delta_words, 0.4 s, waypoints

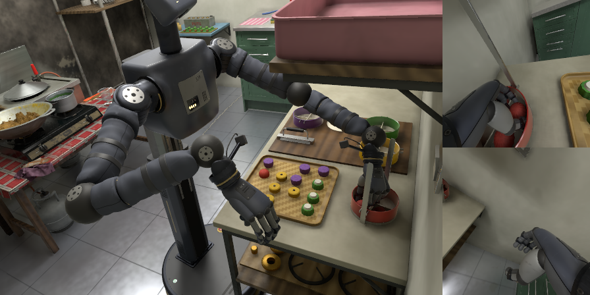R 8 588 541, 0 100 0, 80 0 -60, 47, tips 15 16 124, 21 78 125, 4 79 125, -12 79 122, -28 81 109. L 352 800 790, -28 96 -5, -6 3 100, 20, tips 15 -23 124, 15 -71 125, 7 -44 68, -10 -41 61, -21 -40 55. Base. Camera 833, -8 55 83, 99 14 0

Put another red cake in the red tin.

R right 1 open 1t500500500i500500500m500500500r500500500l500500500 L right 0 open 5t500503500i500497500m500500500r500500500l500500500 B500500500
